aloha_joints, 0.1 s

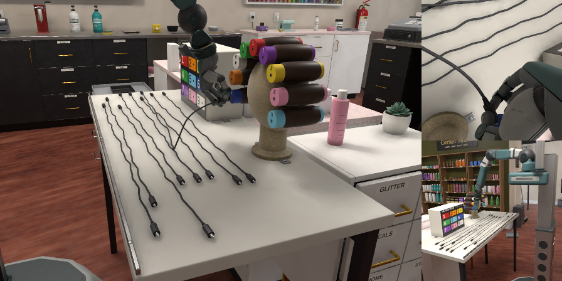R joints 14 77 80 1 -125, 641 -183 121, 48 -63 -61, -4 68 -73, 0, tips 20 35 106, 19 56 108, 7 45 63. Torso joints 921. Camera 254 -1036 370, 34 87 -36, 93 -36 2
[0.244, 1.338, 1.396, 0.023, -2.185, 0.00, 0.020, 0.035, 0.106, 0.019, 0.056, 0.108, 0.007, 0.045, 0.063, 0.921]

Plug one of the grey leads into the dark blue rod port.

[0.242, 1.353, 1.301, 0.185, -2.183, 0.00, 0.020, 0.058, 0.091, 0.024, 0.035, 0.090, 0.007, 0.045, 0.063, 0.922]
